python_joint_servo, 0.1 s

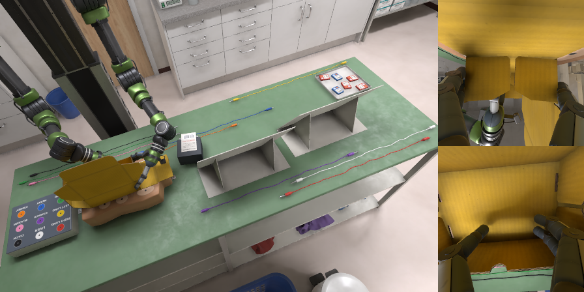R joints -18 9 92 33 -79 108, 537 -17 120, 15 -3 -99, -5 -100 2, 76, tips 0 -47 145, 12 46 146, -12 46 147. L joints 11 9 74 71 -59 160, 572 105 129, -3 -87 -50, 100 -7 7, 126, tips 0 84 140, 12 -78 144, -12 -77 144. Torso joints 787. Base. Camera 1289 301 1078, -57 17 -81, 41 91 -9
right.servo_j([-0.322, 0.158, 1.607, 0.581, -1.386, 1.888])
right.gripper.move(0.076)
right.move_thumb(0.000, -0.047, 0.145)
right.move_index(0.012, 0.046, 0.146)
right.move_middle(-0.012, 0.046, 0.147)
left.servo_j([0.192, 0.164, 1.286, 1.243, -1.036, 2.799])
left.gripper.move(0.126)
left.move_thumb(0.000, 0.084, 0.140)
left.move_index(0.012, -0.078, 0.144)
left.move_middle(-0.012, -0.077, 0.144)
torso.move(0.787)
base.move(0.000, 0.000, 0.000)

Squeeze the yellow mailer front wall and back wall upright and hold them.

right.servo_j([-0.323, 0.154, 1.613, 0.581, -1.387, 1.889])
right.move_thumb(0.000, -0.046, 0.145)
left.servo_j([0.194, 0.161, 1.287, 1.246, -1.035, 2.793])
left.move_thumb(0.000, 0.077, 0.144)
left.move_index(0.012, -0.072, 0.146)
left.move_middle(-0.012, -0.075, 0.146)
